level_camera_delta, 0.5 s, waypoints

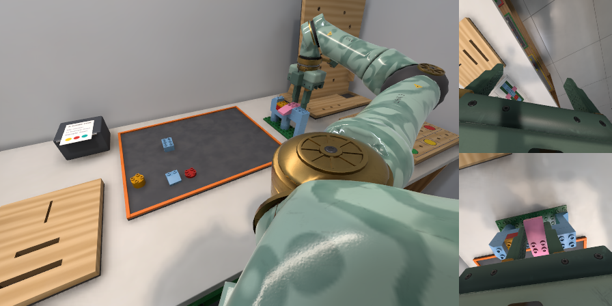R 238 290 612, 1 100 1, 43 0 -90, 31. L -347 153 -94, 0 100 1, -29 0 -96, 110. Base. Head -73 39. Camera 389, 0 64 77, 100 0 0

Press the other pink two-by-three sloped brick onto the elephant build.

R501504501500500500490 L500500500 B500500500
